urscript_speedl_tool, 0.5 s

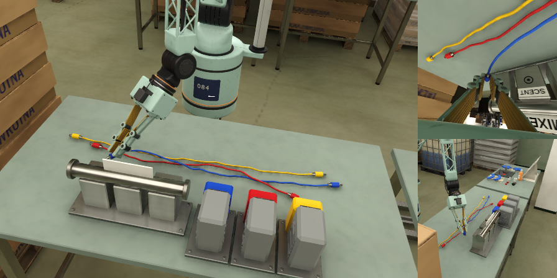R -241 772 837, -54 70 -46, 65 0 -76, 16. Camera 866, 4 65 76, 100 -7 0

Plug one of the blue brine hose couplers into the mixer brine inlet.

speedl(in_tool([-0.001, -0.015, -0.012, -0.49, 0.01, -0.49]), a=5)
rq_move(255)
